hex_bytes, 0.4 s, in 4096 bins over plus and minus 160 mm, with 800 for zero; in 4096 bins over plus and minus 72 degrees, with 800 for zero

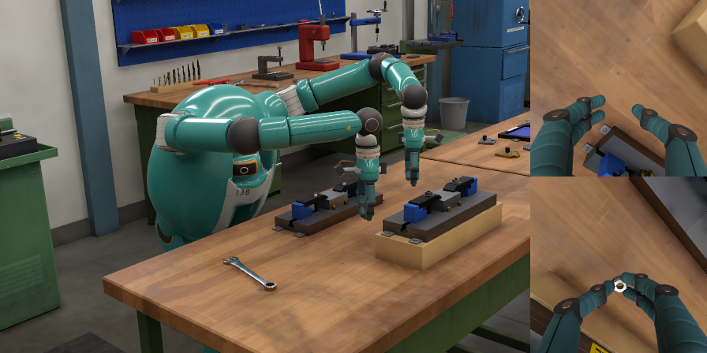R 231 600 1655, -1 100 -1, -4 1 100, 8, tips 0 -13 146, 12 11 147, -12 13 147. L 393 585 1887, 0 100 0, -14 0 -99, 36, tips 0 27 146, 12 -26 147, -12 -26 147. Base. Camera 665, -1 28 96, 100 5 0

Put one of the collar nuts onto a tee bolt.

9F9A6E52F7FF8013EEFFF800800800800800800800800800800800800800800800B60800800800800800800800800800800800800
